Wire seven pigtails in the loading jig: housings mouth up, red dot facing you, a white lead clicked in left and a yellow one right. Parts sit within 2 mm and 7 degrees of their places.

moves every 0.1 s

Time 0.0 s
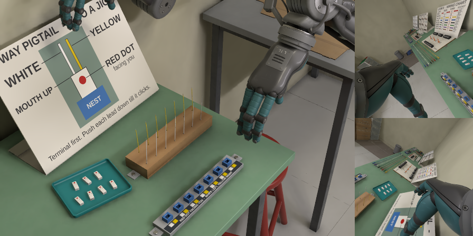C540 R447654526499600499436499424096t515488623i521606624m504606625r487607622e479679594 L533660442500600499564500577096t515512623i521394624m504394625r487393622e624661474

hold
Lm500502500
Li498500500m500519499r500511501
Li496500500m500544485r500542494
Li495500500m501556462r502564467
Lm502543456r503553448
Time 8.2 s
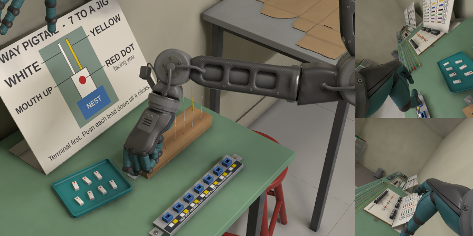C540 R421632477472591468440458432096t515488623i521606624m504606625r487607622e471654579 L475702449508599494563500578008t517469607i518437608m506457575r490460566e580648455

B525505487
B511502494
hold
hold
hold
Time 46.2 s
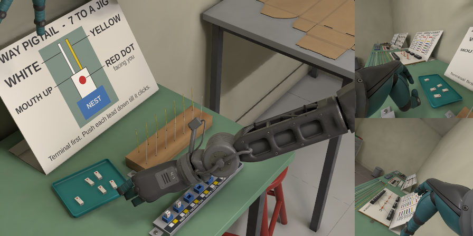C540 R418632475472591469439458433096t515488623i521606624m504606625r487607622e468654576 L468717450454581536579519559008t518470607i518437608m506456574r490460566e592642447

L455502505479492482500e461529534
L456504504480490482500
L459507503482489481500
L463511504484489479500
L469515504485489478500e436508518
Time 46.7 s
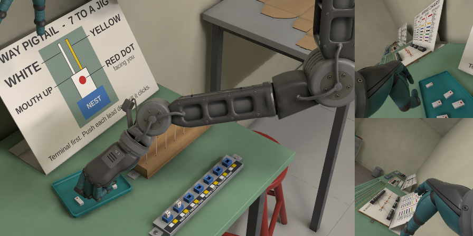C540 R418633475472591469439458433096t515488623i521606624m504606625r487607622e468654576 L449721451481598501574513566008t518470607i518437608m506456574r490460566e568654465

L474517504486490478500e437501511
L482516501489492481500e446497509
L488512502492494486500
L495507502496497492500
hold
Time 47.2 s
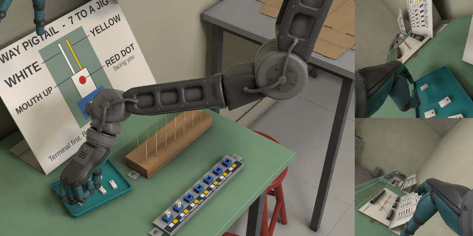C540 R418632475472591469439458433096t515488623i521606624m504606625r487607622e467654576 L442727452506599486568507573008t518470607i518437608m506456574r490460566e544654470

hold
hold
hold
hold
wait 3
L494504505
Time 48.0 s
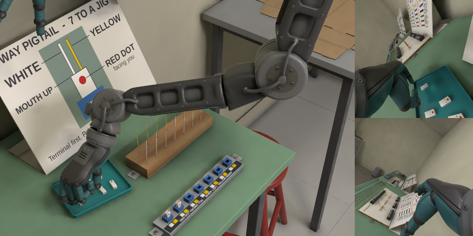C540 R418633475472591469439458433096t515488623i521606624m504606625r487607622e467654576 L442727451506599486569507573008t518470607i518437608m506456574r490460566e544654470

L488508509500499500500
L485510511
L489510509
L495510505
L498509503e492497498
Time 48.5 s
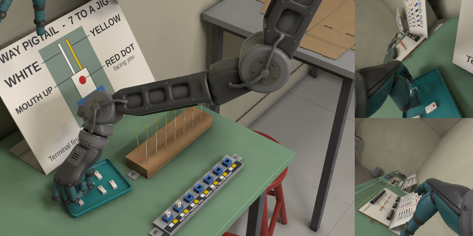C540 R418633475472591469439458433096t515488623i521606624m504606625r487607622e467654576 L437732456506599486568506573008t518470607i518437608m506456574r490460566e537652474

L499506501e495497496
Le498499497
hold
hold
hold
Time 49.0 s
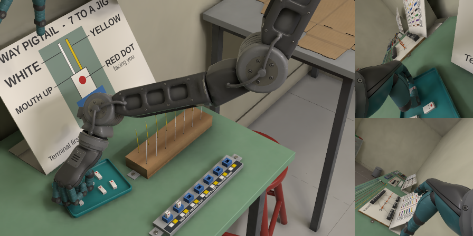C540 R418633475472591469439458433096t515488623i521606624m504606625r487607622e467654576 L437733456506599486568507573008t518470607i518437608m506456574r490460566e536651473

hold
hold
Lt500495500i501505500
hold
Li500505500
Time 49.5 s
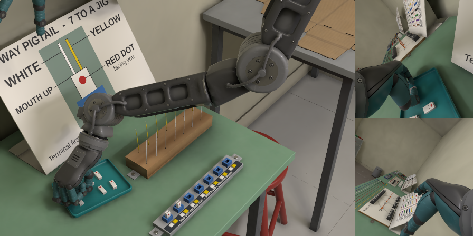C540 R418632475472591469439458433096t515488623i521606624m504606625r487607622e467654576 L437733456506599486568507573002t518466607i519441608m506456574r490460566e536651473

Li500505500
Lt500499500i500505500
Lt500503500i501505500
Lt500502499i500501499
Lt500499498i500502498m500500499
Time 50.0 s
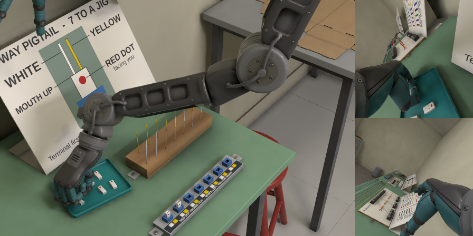C540 R418632475472591469439458433096t515488623i521606624m504606625r487607622e467654576 L437733456506599486568507573001t518466606i519445608m506456574r490460566e536651473

Lt500495498i500504498m500500497r500500498
Lt501494498i501505498r500500497
Lm500500497
Lt501493497i502506497m500500497r500500497
Li501507496m500500497r500500497
